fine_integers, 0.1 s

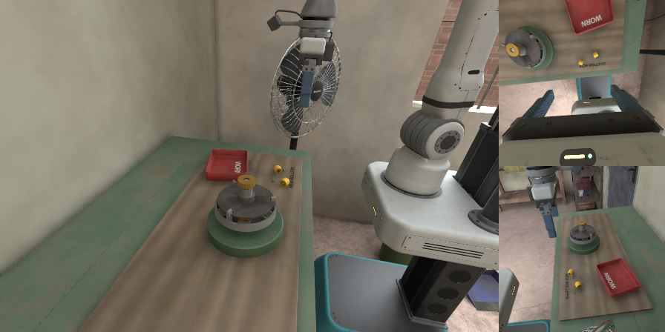R 411 126 271, 0 0 -100, 0 -100 0, 110. Camera 416 734 413, 17 -85 -50, -98 -22 3
41052,12598,27133,31414,-3,0,11000

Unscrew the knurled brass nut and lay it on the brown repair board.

41052,12598,27133,31414,-3,0,7000
